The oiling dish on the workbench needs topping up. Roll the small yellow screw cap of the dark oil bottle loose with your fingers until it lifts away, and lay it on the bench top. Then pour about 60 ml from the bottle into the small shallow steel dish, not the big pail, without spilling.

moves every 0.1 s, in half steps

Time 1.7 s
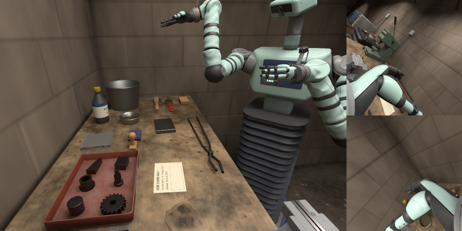C523 R494484484421519442446522581081t513490603i518589604m503590605e547539462 L576527407406497533533499594081t513510603i518411604m503411605e665589403

R502496502 L502498502
R502502500 L502502500e495510509
R502512500e498518498 L502512500e482530526
R500526500e495530493 L500526500e473550535
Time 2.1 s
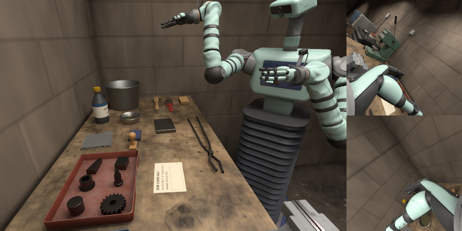C523 R494486484421519442446522581081t513490603i518589604m503590605e547540462 L576530407406497533533499594081t513510603i518411604m503411605e664592406

R498538498e493538491 L500538500e469562536
R500546498e493548489 L500546500e471568536
R500550500e493550489 L500552500502500500500e477566535
R502544500500500500500e493544489 L502544500e478558527
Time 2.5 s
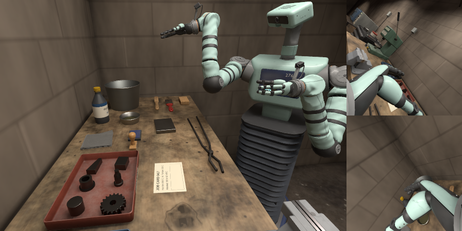C523 R493496483421519442446522581081t513490603i518589604m503590605e546550460 L575540407406497533533498594081t513510603i518411604m503411605e658607414

R504538501e491538489 L504536503e477552519
R504536503e489536488 L502536502e476550515
R502540502e490540486 L502540502e475552517
R502538500502500500500e490538486 L502540500e475552517
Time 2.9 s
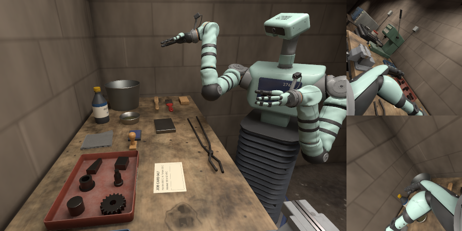C523 R493507483421520442446522581081t513490603i518589604m503590605e544559457 L575551407406497533533497594081t513510603i518411604m503411605e653619419

R502536500e490534486 L502536500e472548514
R504536503e490534486 L502534502e471548516
R504534503e488534486 L504536503e471548518
R504536503e488534486 L504536503e469548522
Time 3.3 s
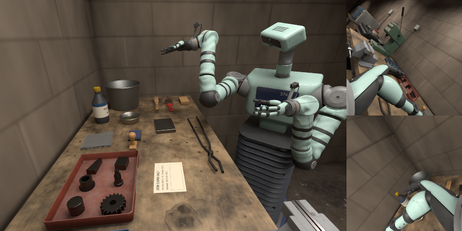C523 R493516483421520442446521581081t513490603i518589604m503590605e541566454 L575560407406497533533498594081t513510603i518411604m503411605e647630423

R505534505e488532484 L504534503e462546529
R505526505498500500500e486522486 L502530502e456540528
R505514505498500502500e488512488 L500522500500500500500e464530513
R507500507
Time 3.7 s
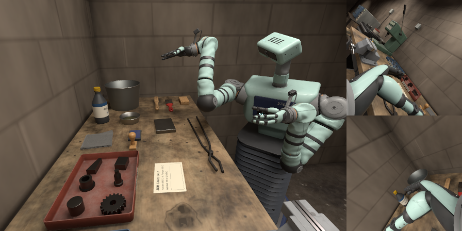C523 R494522484421519442445522581081t513490603i518589604m503590605e538570451 L574566407406497533533497594081t513510603i518411604m503411605e638639428

L504498501
L506498503
hold
R500500498
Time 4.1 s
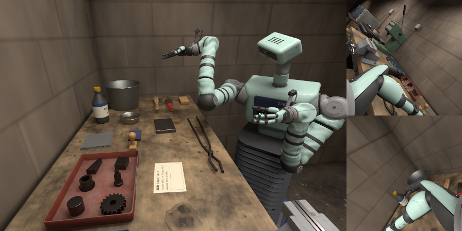C523 R495521485421519442446522581081t513490603i518589604m503590605e538569451 L575566407406497533533498594081t513510603i518411604m503411605e638639428

E502500
E519496
E546491
E572486
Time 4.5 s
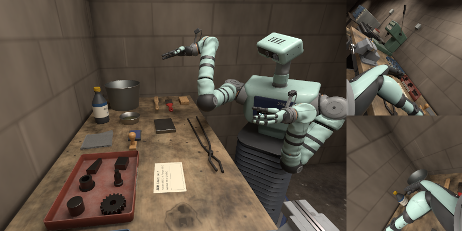C523 R494521484421519442446522581081t513490603i518589604m503590605e538569451 L575566407406497533533498594081t513510603i518411604m503411605e638639428

E581485
E567487
hold
hold
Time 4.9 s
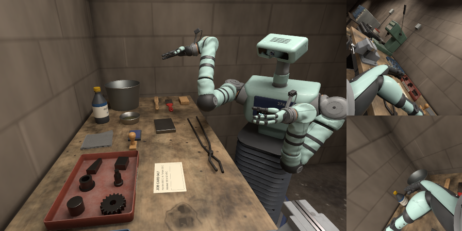C523 R494521484421519442446522581081t513490603i518589604m503590605e538569451 L575566407406497533533497594081t513510603i518411604m503411605e638639428

hold
hold
hold
hold
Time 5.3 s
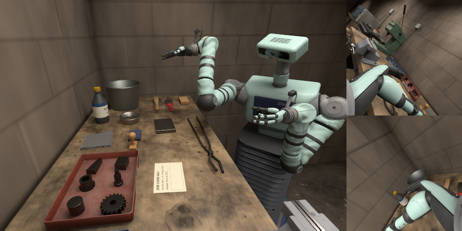C523 R494521484421519442446522581081t513490603i518589604m503590605e538569451 L575566407406497533533497594081t513510603i518411604m503411605e638639428

hold
Rt500499500i500501500
Rt500495498i500506497m500503498
Rt499488493i500514492m500510494
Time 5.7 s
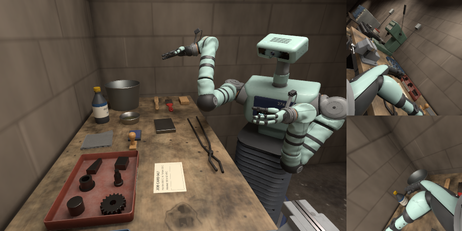C523 R494521484421519442446522581081t512488603i518590604m503590605e538569451 L575566407406497533533497594081t513510603i518411604m503411605e638639428

Rt500483489i500518489m500515490
Rt498485488i500517487m500515490
Rt501490492i500512490m500512491
Rt501495495i500506493
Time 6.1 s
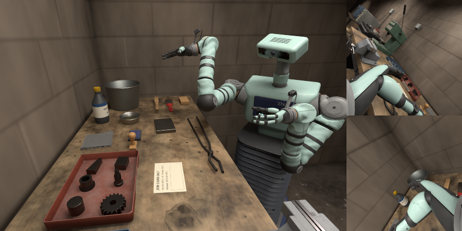C523 R494521484421519442446522581081t512470590i518609592m503608593e538569451 L575566407406497533533497594081t513510603i518411604m503411605e638639428

Rm500504497
Ri500501499
hold
hold
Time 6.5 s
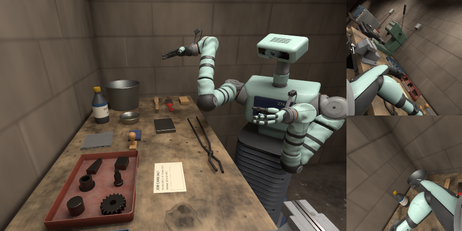C523 R494521484421519442446522581081t513469589i518610590m503611591e538569451 L575566407406497533533497594081t513510603i518411604m503411605e638639428

Li501500500m501500500
Li502500500
Lm502500500
hold
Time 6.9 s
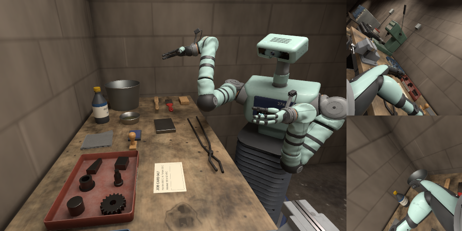C523 R494521484421519442446522581081t513469589i518610590m503611591e538569451 L575566407406497533533497594081t513510603i520411604m505411605e638639428

hold
hold
hold
hold
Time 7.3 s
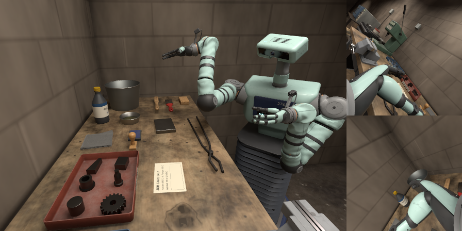C523 R494521484421519442446522581081t513469589i518610590m503611591e538569451 L575566407406497533533497594081t513510603i520411604m506411605e638639428

R504490500505500503500
R508480498515500506500
R511470497524498510500
R514460496536498514500
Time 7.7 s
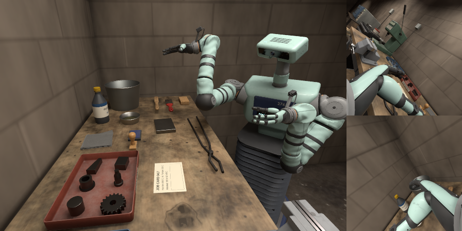C523 R495517484420523444444507583081t513469589i518610590m503611591e537569452 L575566407406497533533497594081t513510603i520411604m506411605e638639428

R518450492549498519500e482498515
R523442488561500522500e480496518
R528438484572504524500e473496526
R531436479584506523500e467496532
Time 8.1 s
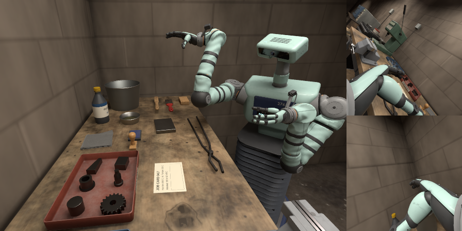C523 R500505481415534461448457574081t513469589i518610590m503611591e532567456 L575566407406497533533497594081t513510603i520411604m506411605e638639428

R533436471595512523500e467494536
R533438464607520523500e465496540
R531444458615526521500e464494546
R528452452623534516500e462490552
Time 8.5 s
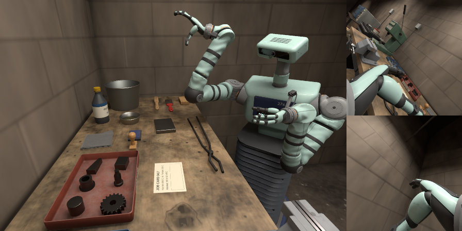C523 R506494475407536501465411531081t513469589i518610590m503611591e525564465 L575566407406497533533497594081t513510603i520411604m506411605e638639428

R521460445629546513500e462492557
R512470440636554510500e465492560
R499482434639564507500e467494564
R484494433641574504500e468494570
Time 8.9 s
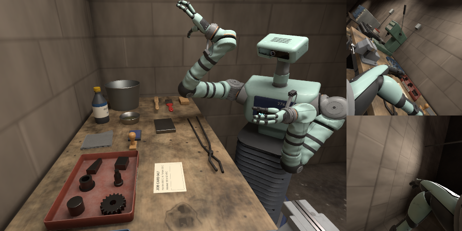C523 R508486462425487564463427442081t513469589i518610590m503611591e517561478 L575566407406497533533497594081t513510603i520411604m506411605e638639428

R468510432642582500500e471492573
R451524434642588495500e475488578
R430538441640592494500e481490577
R410550452638594490500e485492577
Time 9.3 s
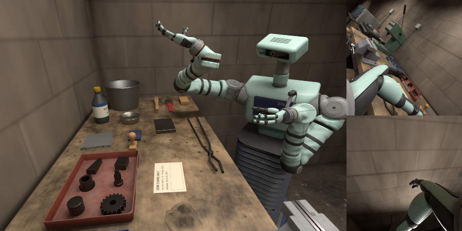C523 R496491447468419549416501446081t513469589i518610590m503611591e512559494 L575566407406497533533497594081t513510603i520411604m506411605e638639428

R392564467635594487500
R374576486630588484500
R358586509625582476500
R352594536618572469500
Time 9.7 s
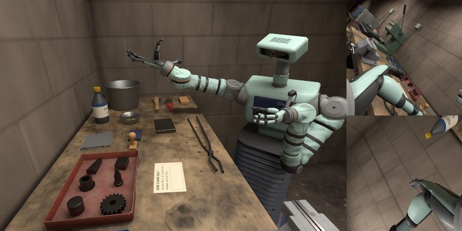C523 R467509444465409479408529527081t513469589i518610590m503611591e510557512 L575566407406497533533497594081t513510603i520411604m506411605e638639428

R352598562607562463500e513480577
R358600588597554457500e516478572
R372598608583544454500e518486568
R394594618571536454500e519490562
